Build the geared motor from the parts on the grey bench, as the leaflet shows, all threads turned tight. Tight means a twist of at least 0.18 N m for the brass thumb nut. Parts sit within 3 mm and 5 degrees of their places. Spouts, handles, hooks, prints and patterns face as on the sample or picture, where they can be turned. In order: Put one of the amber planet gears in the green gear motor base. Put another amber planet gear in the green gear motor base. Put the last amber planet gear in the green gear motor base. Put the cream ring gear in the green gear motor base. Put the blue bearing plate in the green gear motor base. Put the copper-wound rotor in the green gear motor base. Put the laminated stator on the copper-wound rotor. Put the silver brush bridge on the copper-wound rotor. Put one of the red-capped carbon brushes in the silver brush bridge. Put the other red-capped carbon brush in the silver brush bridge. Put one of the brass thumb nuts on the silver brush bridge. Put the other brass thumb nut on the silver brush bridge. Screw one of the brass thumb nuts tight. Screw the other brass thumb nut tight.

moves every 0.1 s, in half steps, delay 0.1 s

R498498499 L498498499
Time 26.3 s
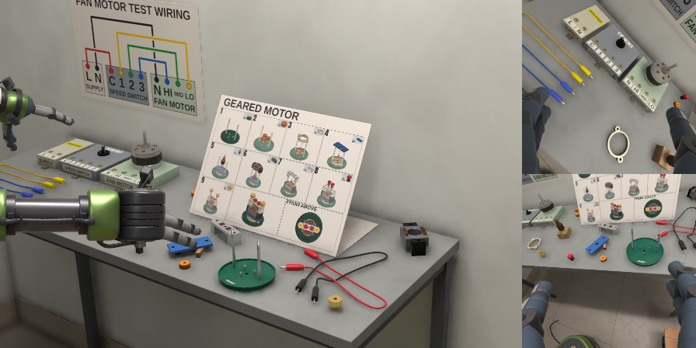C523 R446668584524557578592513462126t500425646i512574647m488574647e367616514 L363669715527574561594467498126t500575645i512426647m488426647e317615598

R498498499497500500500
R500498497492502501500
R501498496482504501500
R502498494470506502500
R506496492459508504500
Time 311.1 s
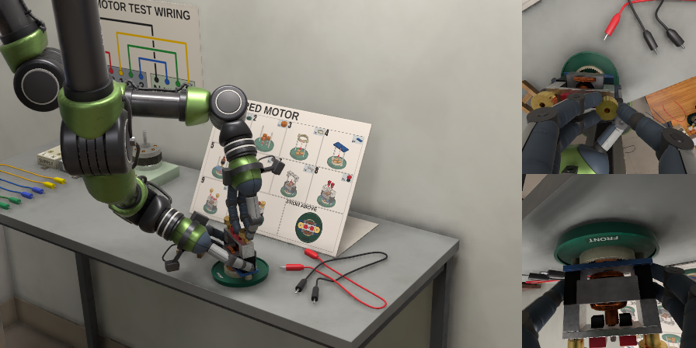C523 R479704621573559534458501591083t500449645i512549646m488550646e431616553 L485686613499600501530501405016t500517645i512484646m488484646e396611628

L496496499497658500500
L494496501497658500500
L494496501499658502500
L493496502500658500500
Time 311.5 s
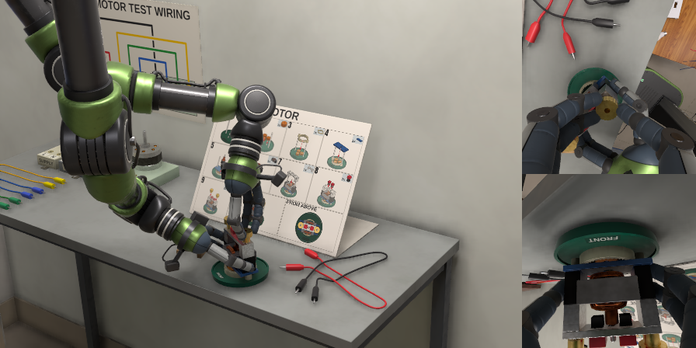C523 R479704621573559534458501591083t500449645i512549646m488550646e431616553 L485686613501600500449501414016t500517645i512484646m488484646e411604628

L495496504502658501500
L495496504502658501500
L496496505502658501500
L498498503502658501500
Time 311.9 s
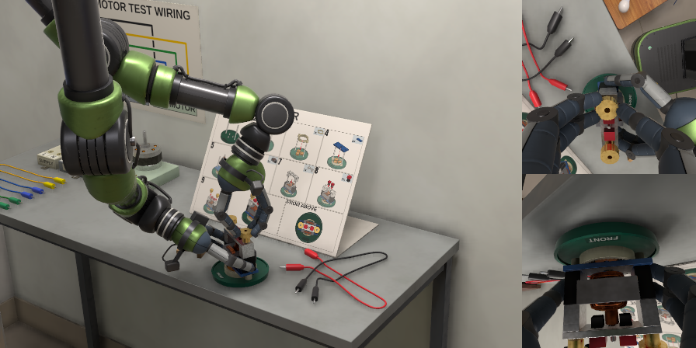C523 R479704621573559534458501591083t500449645i512549646m488550646e431616553 L484686614501600499402501480016t500517645i512484646m488484646e421597623

L498498503502658501500
L499498504503658500500
L499498504503660500500
L500498503503660500500
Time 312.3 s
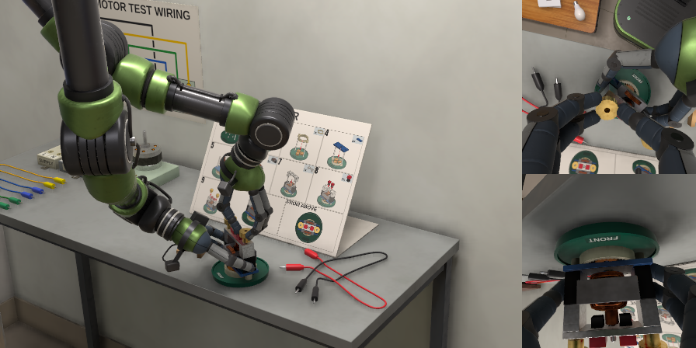C523 R479704621573559534458501591083t500449645i512549646m488550646e431616553 L485686614501600499420501559016t500517645i512484646m488484646e419598618

L500498503503660500500
L500498503503658500500
L502498501501658498500
L502498501501658498500
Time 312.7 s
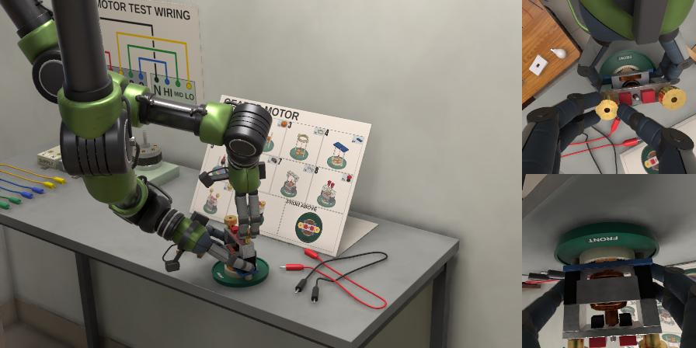C523 R479704621573559534458501591083t500449645i512549646m488550646e431616553 L485686614500600499491501600016t500517645i512484646m488484646e406606617

L503498500501658496500
L501498498501656496500
L500498497501652496500
L500498497502634494500i500508497
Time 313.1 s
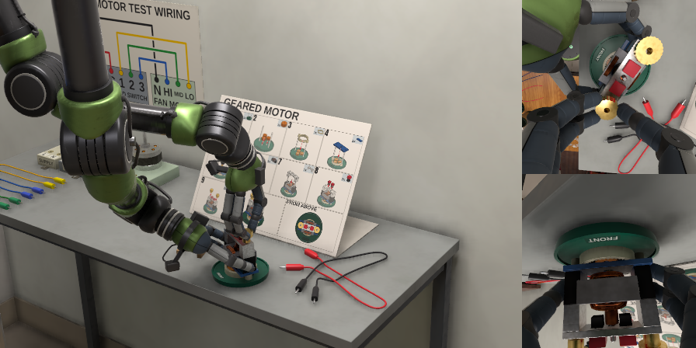C523 R479704621573559534458501591083t500449645i512549646m488549646e431616553 L485686614498600499568502573016t500517645i512484646m488484646e392612621

L498498499501610496500
L498498499499576494500
hold
hold
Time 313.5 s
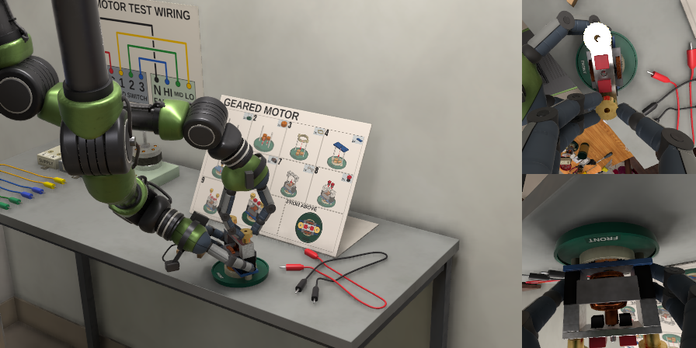C523 R479704621573559534458501591083t500449645i512549646m488549646e431616553 L485686614499600500598501518016t500517645i512484646m488484646e385614624

hold
hold
hold
Lt500491497i500507498m500507498
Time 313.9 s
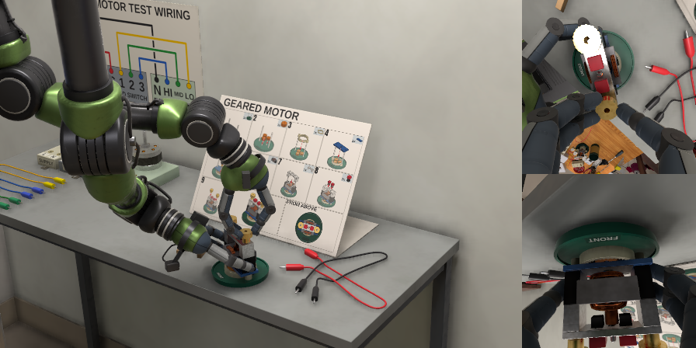C523 R479704621573559534458501591083t500449645i512549646m488549646e431616553 L485686614500600499599500510018t500518645i512482646m488482647e384614624

Lt500496499i500503499m500503499
Lt500501500i500499500m500499500
Lt500502500i500498500m500498500
Lt500503500i500497500m500497500
Lt500504500i500496500m500496500
hold
Li500498500
hold
L497498500502482501500t500501500
L499496502502458501500t500501500
L499496502502422501500i500499500
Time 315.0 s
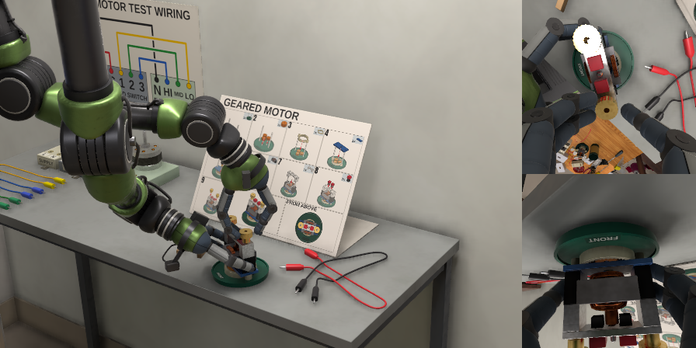C523 R479704621573559534458501591083t500449645i512549646m488549646e431616553 L485686614500600500599500512027t500522645i512478647m488478647e384614624

L499498502500390500500
L499498502500364500500
L500498503503350500500
L500496503503344500500
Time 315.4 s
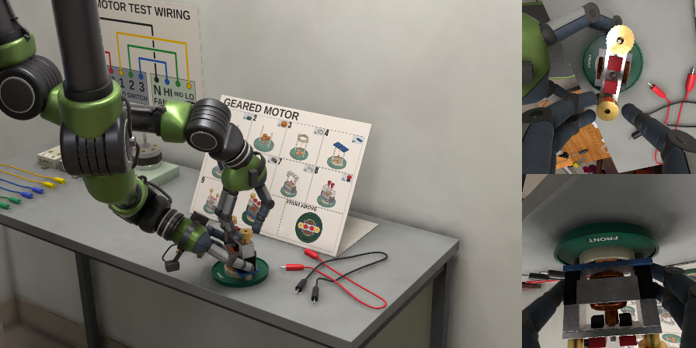C523 R479704621573559534458501591083t500449645i512549646m488549646e431616553 L485686614499600499582502557028t500523645i512478647m488478647e388613622

L499496502504342501500
L497496500504342501500
L494496501504342501500
L494496501503342502500
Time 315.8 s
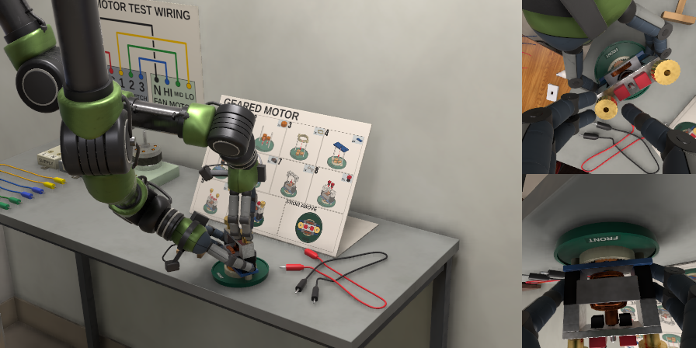C523 R479704621573559534458501591083t500449645i512549646m488549646e431616553 L485686614500600498514502599028t500523645i512478647m488478647e401608618

L493496500503342502500
L493496500502342504500
L493496500500342503500
L494494501500342503500
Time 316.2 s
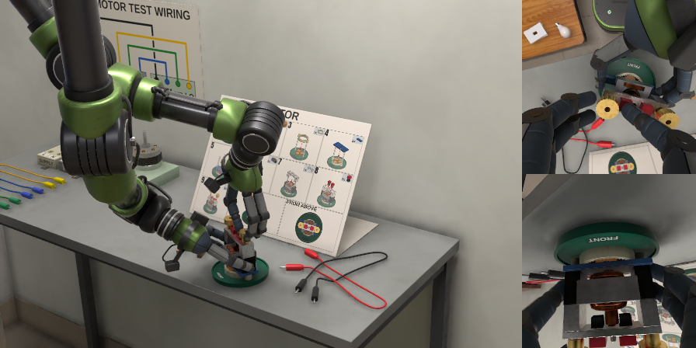C523 R479704621573559534458501591083t500449645i512549646m488550646e431616553 L485686614501600499436501577028t500523645i512478647m488478647e416600617

L496494499500342503500
L497496498500342503500
L495496496499342504500
L495498496498342503500
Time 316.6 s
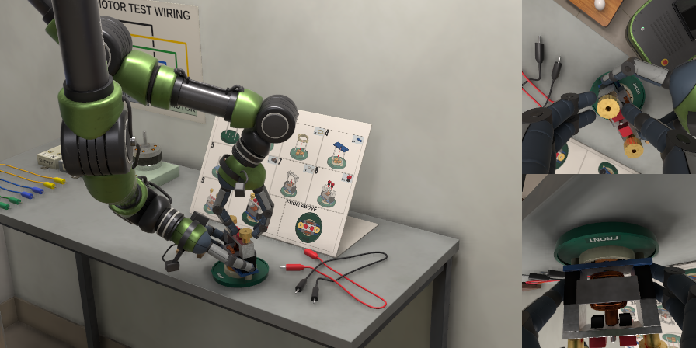C523 R479704621573559534458501591083t500449645i512549646m488550646e431616553 L485686614501600500400501503028t500523645i512478647m488478647e422596621

L497498498498342503500
L498498496499342502500
L498496496499342502500
L498496496499342502500
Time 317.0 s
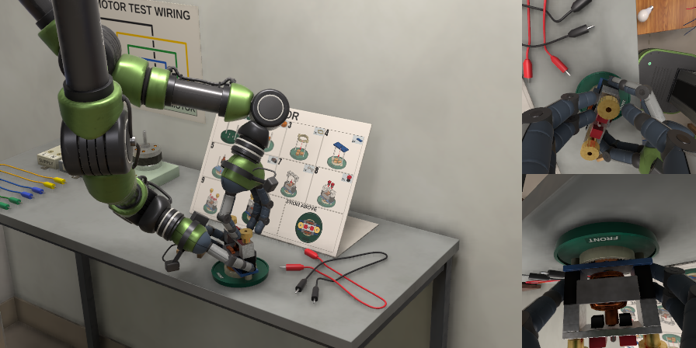C523 R479704621573559534458501591083t500449645i512549646m488549646e431616553 L485686614501600501431501428028t500523645i512478647m488478647e415601627

L500496497497342500500
L500498497497342500500
L500498500497342500500
L500498500498344499500
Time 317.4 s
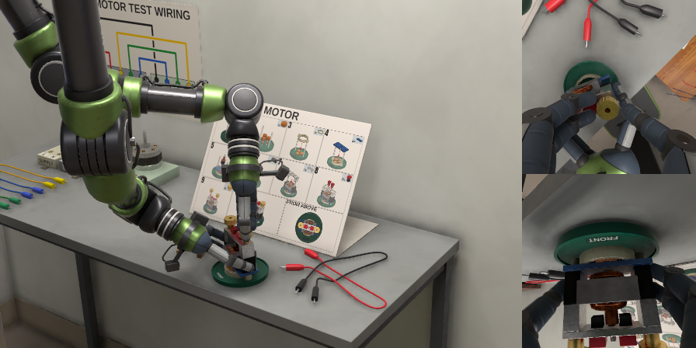C523 R479704621573559534458501591083t500449645i512549646m488549646e431616553 L485686613499600501507501400028t500523645i512478647m488478647e400609628

L500498500498348499500
L500498500500362497500
L498500499500384497500
L498498499500418497500
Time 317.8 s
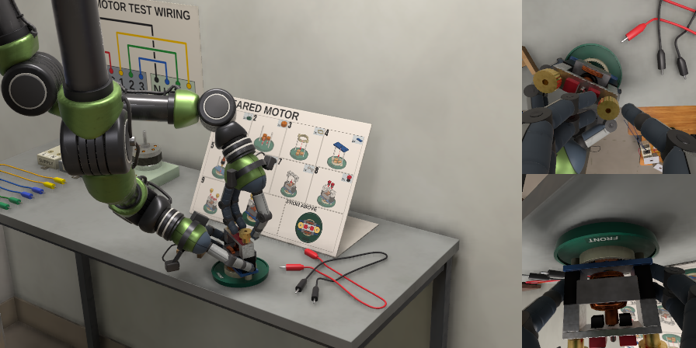C523 R479704621573559534458501591083t500449645i512549646m488549646e431616553 L485686614498600501571502430028t500523645i512478647m488478647e388613627

L500498497500452497500
hold
hold
hold
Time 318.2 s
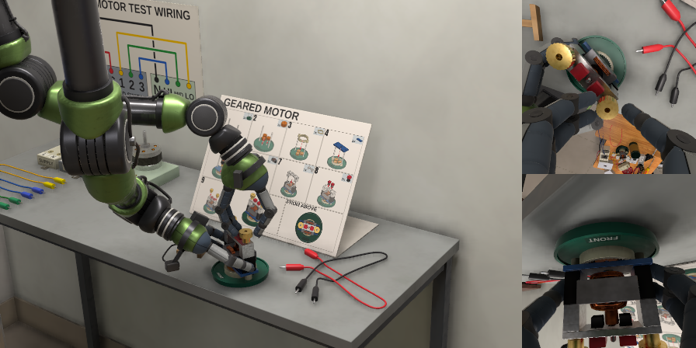C523 R479704621573559534458501591083t500449645i512549646m488549646e431616553 L485686614500600500595500468028t500523645i512478647m488478647e384614626

hold
Lt500499500i500501500m500501500
Lt500495500i500505500m500505500
L496500499
Lt500495500i500505500m500505500
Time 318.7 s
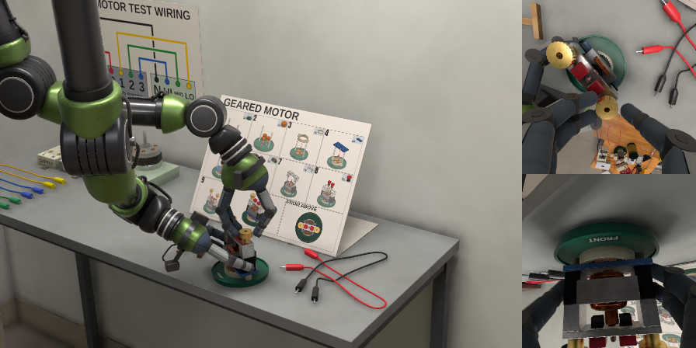C523 R479704621573559534458501591083t500449645i512549646m488549646e431616553 L485686614500600500595500469023t500521645i512480647m488480647e384614626

Lt500495500i500505500m500505500
Lt500500499i500505500m500505500
Lt500498499i500501499m500501499
Lt500494498i500503498m500504498
Lt500489496i500505497m500506497
Lt500488495i500508497m500508497
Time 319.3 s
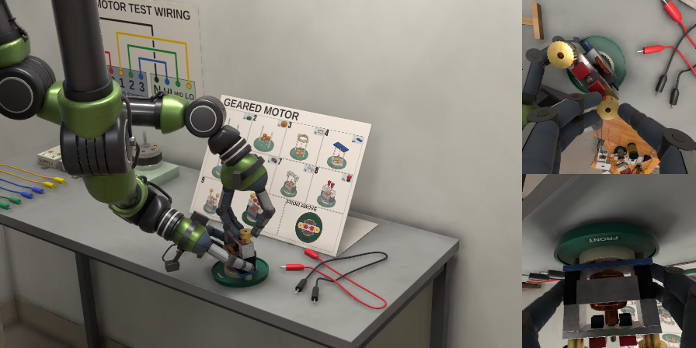C523 R479704621573559534458501591083t500449645i512549646m488549646e431616553 L485686614500600500595500469017t500518645i512484646m488484646e384614626

L498498499t500489496
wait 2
L498498499500514500500
L498498499500536500500
L500498497500570500500
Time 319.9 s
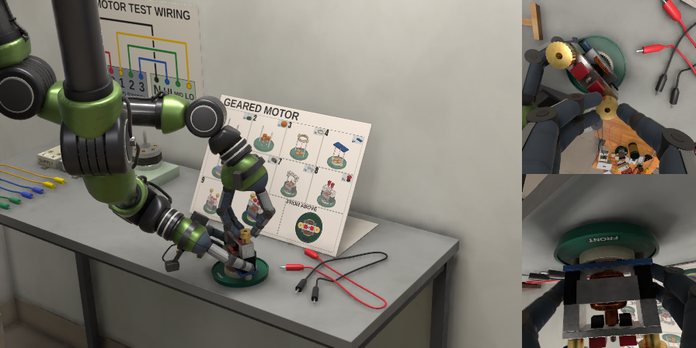C523 R479704621573559534458501591083t500449645i512549646m488549646e431616553 L485686614500600500594500466016t500517645i512484646m488484646e384614626

L498498496500604497500
L498498496500630497500
L498498496497646498500
L498496496497654498500
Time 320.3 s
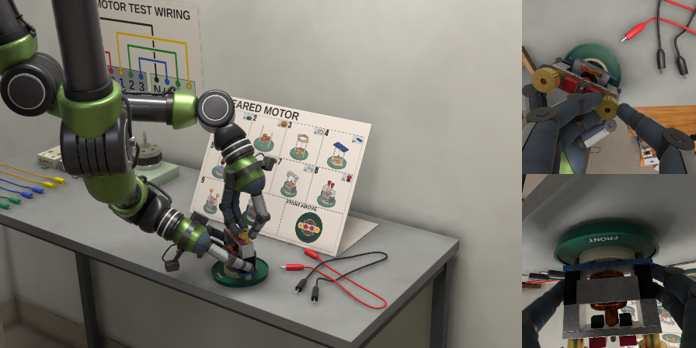C523 R479704621573559534458501591083t500449645i512549646m488550646e431616553 L485686613499600501564502423016t500517645i512484646m488484646e388613627

L497496498497658498500
L494496498497658498500
L494496498497658500500
L496496499497658500500
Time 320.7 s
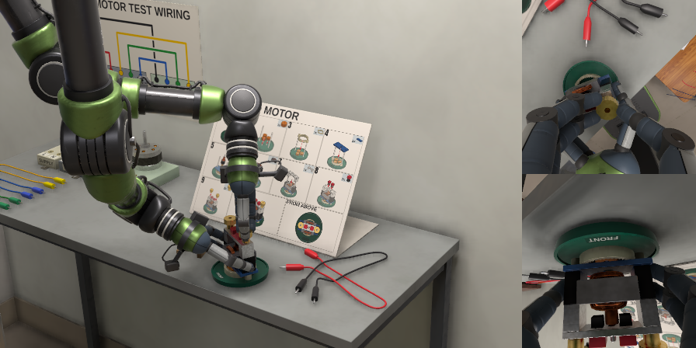C523 R479704621573559534458501591083t500449645i512549646m488550646e431616553 L485686613501600501487501401016t500517645i512484646m488484646e401609628

L494496501499658502500
L494496501499658502500
L494498501499658502500
L495498504499658502500
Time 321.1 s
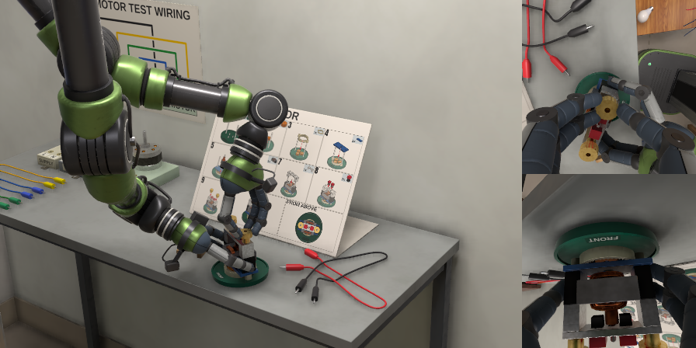C523 R479704621573559534458501591083t500449645i512549646m488550646e431616553 L484686614501600500417501444016t500517645i512484646m488484646e416601626

L495498504500658500500
L495498504502658501500
L498498503502658501500
L498498503502658501500
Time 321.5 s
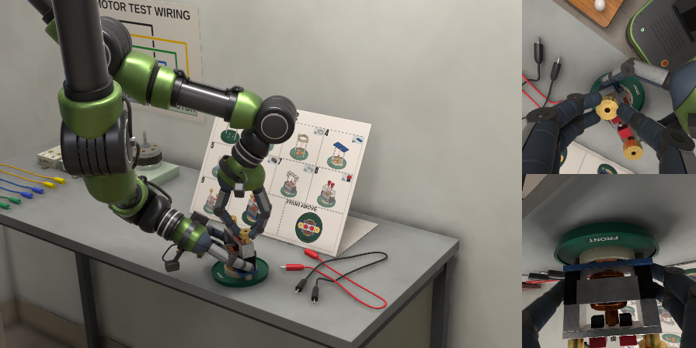C523 R479704621573559534458501591083t500449645i512549646m488550646e431616553 L484686614501600499403501524016t500517645i512484646m488484646e422596621

L499498504502658501500
L499498504503658500500
L500498503503658500500
L500498503501658498500
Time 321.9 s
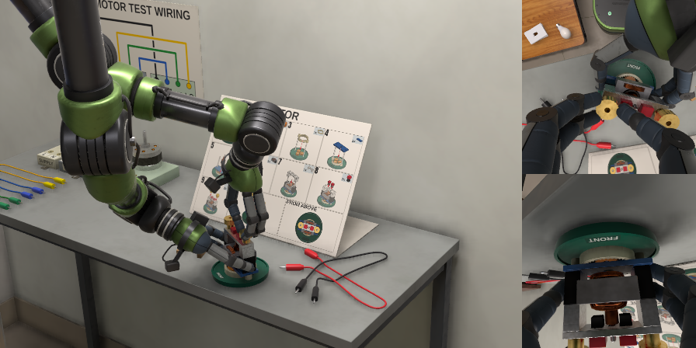C523 R479704621573559534458501591083t500449645i512549646m488550646e431616553 L485686614500600499452501588016t500517645i512484646m488484646e415601617

L502498501501660498500
L502498501502660497500
L500498500502658497500
L501498498501656496500
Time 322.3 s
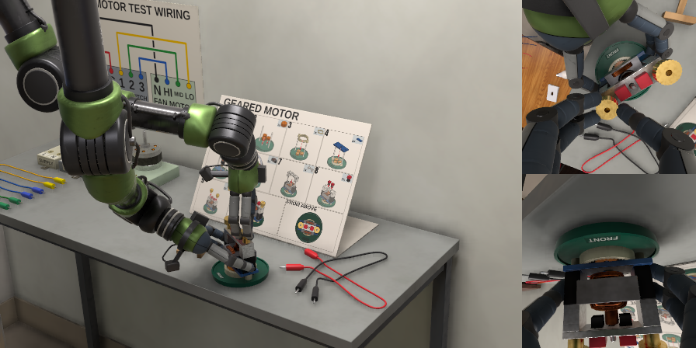C523 R479704621573559534458501591083t500449645i512549646m488550646e431616553 L485686614499600499534502594016t500517645i512484646m488484646e400609618

L500498497501654496500
L500498497501644496500
L500498497501622496500
L498498499501590496500
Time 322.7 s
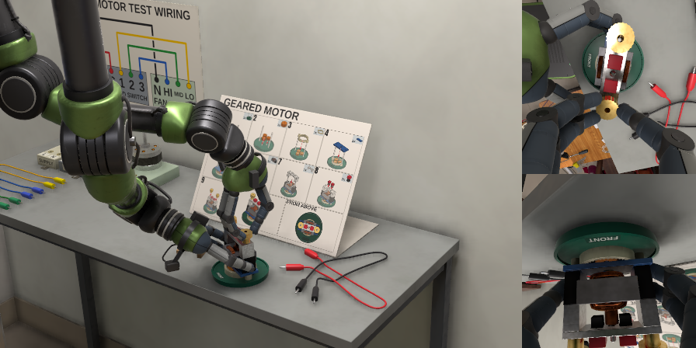C523 R479704621573559534458501591083t500449645i512549646m488549646e431616553 L485686614498600499587502549016t500517645i512484646m488484646e388613622

L498498499501554496500
L498498499500528497500
hold
hold
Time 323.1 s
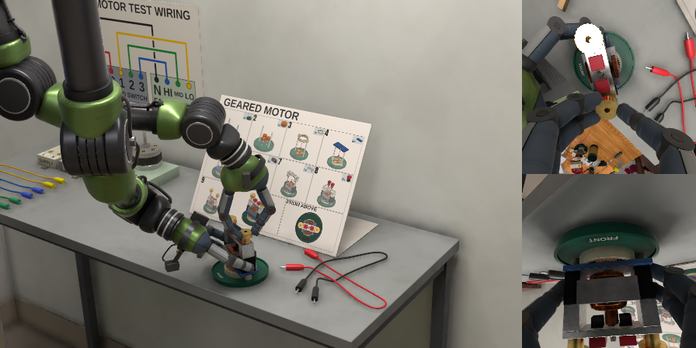C523 R479704621573559534458501591083t500449645i512549646m488549646e431616553 L485686614500600500599500512016t500517645i512484646m488484646e384614624

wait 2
Lt500495499i500504499m500505499
Lt500499500i500501500m500501500
Lt500501500i500499500m500499500
Lt500502500i500497500m500497500
Lt500504500i500496500m500496500
hold
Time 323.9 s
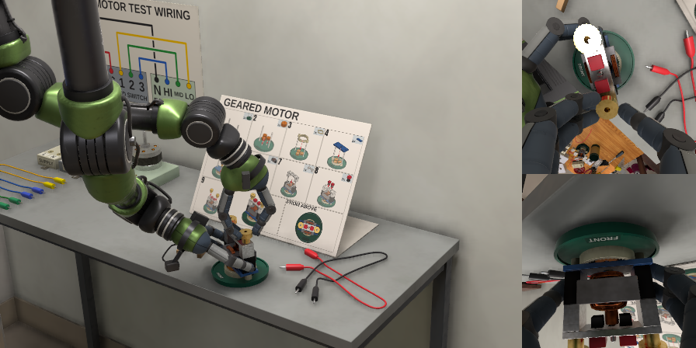C523 R479704621573559534458501591083t500449645i512549646m488549646e431616553 L485686614500600500600500510020t500519645i512481646m488482647e384614624

hold
Lm500498500
L497498500500488500500t500501500i500499500
L499496502500468500500t500501500
L499496502500436500500t500501500
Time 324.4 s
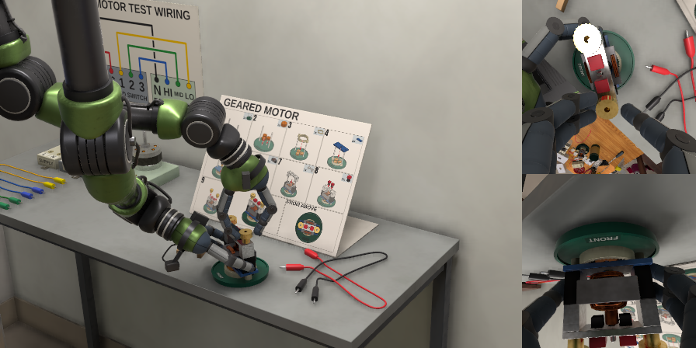C523 R479704621573559534458501591083t500449645i512549646m488549646e431616553 L485686614500600500599500511026t500522645i512479647m488478647e384614624

L499496502500402500500
L499498502502374501500
L500498503503356500500
L500496503503346500500
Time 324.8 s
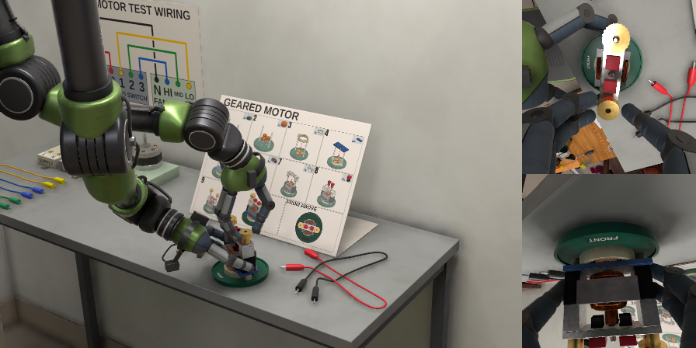C523 R479704621573559534458501591083t500449645i512549646m488549646e431616553 L485686614499600499590501543028t500523645i512478647m488478647e387613622

L499496502503344500500
L498496503503342500500
L496496502504342501500
L494496501503342502500
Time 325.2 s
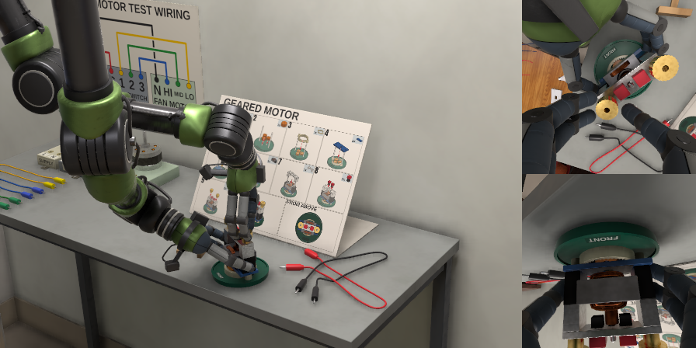C523 R479704621573559534458501591083t500449645i512549646m488550646e431616553 L485686614500600498532502595028t500523645i512478647m488478647e400609618

L494494501503342502500
L493496500502342504500
L493496500502342504500
L494496498500342503500
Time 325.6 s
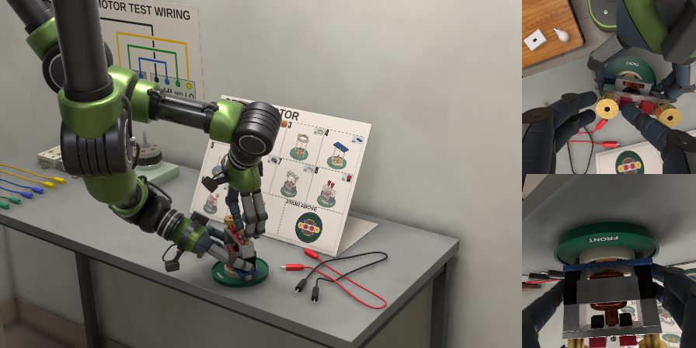C523 R479704621573559534458501591083t500449645i512549646m488550646e431616553 L485686614501600499442501582028t500523645i512478647m488478647e414601617

L494496498500342503500
L496496499500342503500
L497496498499342504500
L497496498498342503500
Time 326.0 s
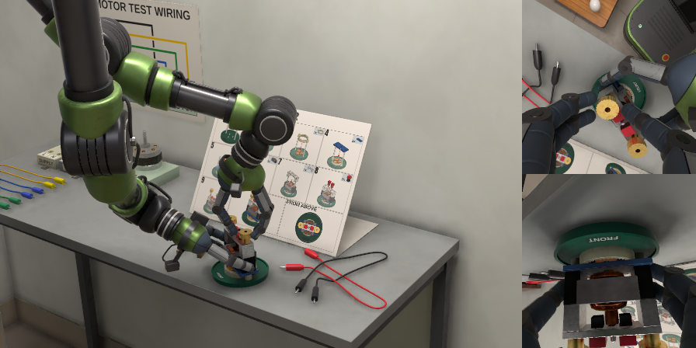C523 R479704621573559534458501591083t500449645i512549646m488550646e431616553 L484686614501600500401501512028t500523645i512478647m488478647e422596621

L497496498498342503500
L498496496499342502500
L498498496499342502500
L498498496499342502500
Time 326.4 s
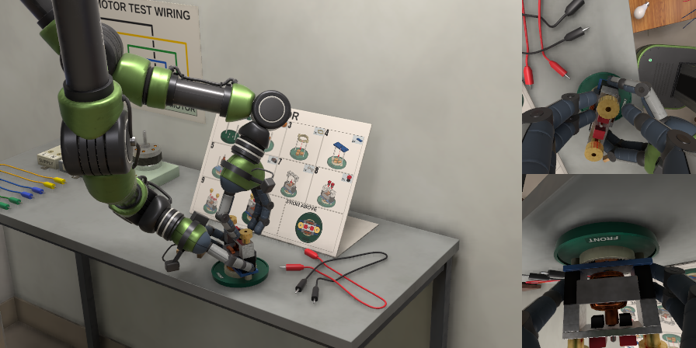C523 R479704621573559534458501591083t500449645i512549646m488550646e431616553 L485686614501600501418501442028t500523645i512478647m488478647e416601626

L498498496497342500500
L500496497497342500500
L498498499497342500500
L500498500497344500500
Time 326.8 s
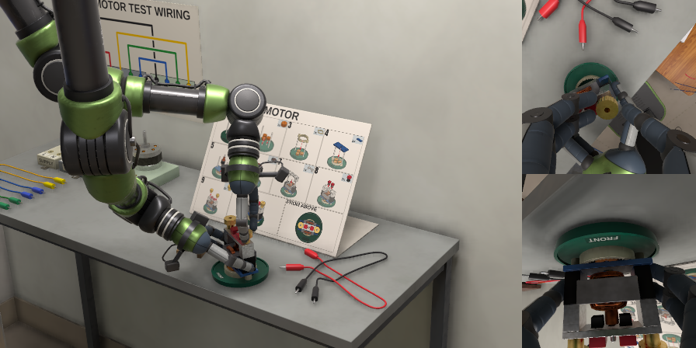C523 R479704621573559534458501591083t500449645i512549646m488550646e431616553 L485686613500600501499501400028t500523645i512478647m488478647e402609628

L500500500498346499500
L500500500500354497500
L500500500500374497500
L498500499500402497500
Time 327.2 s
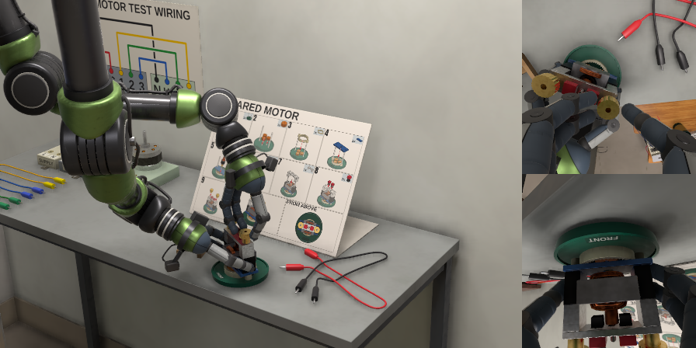C523 R479704621573559534458501591083t500449645i512549646m488549646e431616553 L485686614498600501572502431028t500523645i512478647m488478647e389613627

L500498497500438497500
hold
hold
hold
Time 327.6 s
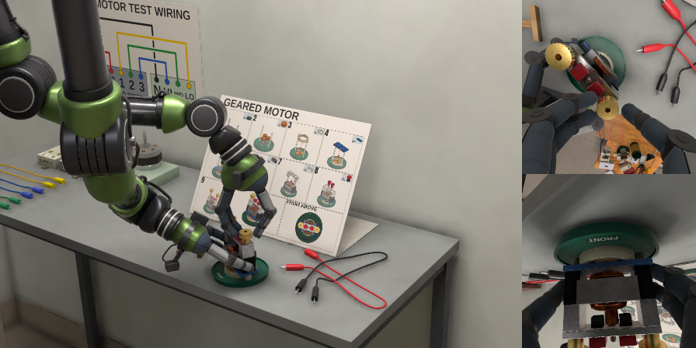C523 R479704621573559534458501591083t500449645i512549646m488549646e431616553 L485686614500600500594500467028t500523645i512478647m488478647e384614626

hold
hold
L497500500t500495500i500505500m500505500
hold
Lt500495500i500505500m500505500
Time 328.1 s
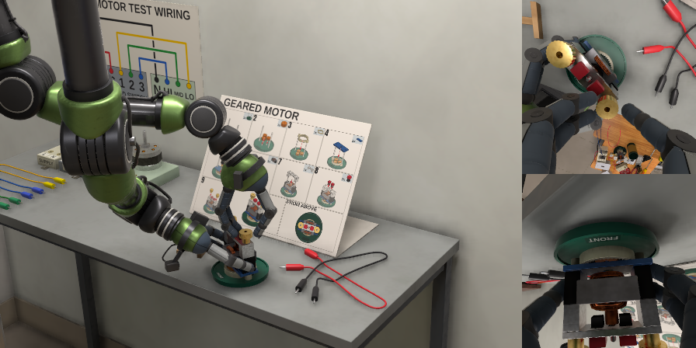C523 R479704621573559534458501591083t500449645i512549646m488549646e431616553 L485686614500600500595500469026t500522645i512479647m488479647e384614626

Lt500495500i500505500m500505500
Lt500501500i500505500m500506500
Lt500498499i500501499m500502499
Lt500494498i500503498m500504498
Lt500489496i500506497m500506497
Lt500488496i500507498m500508497
